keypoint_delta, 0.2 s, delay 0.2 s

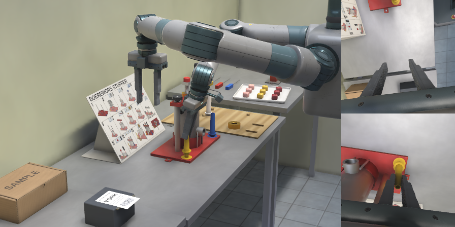R 59 783 2044, -23 97 12, -45 0 -89, 16. L -80 571 1824, 0 100 0, 89 0 -46, 57. Camera 884, 0 32 95, 100 0 0

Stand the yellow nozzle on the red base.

R500512500492500485507500515 L500500500
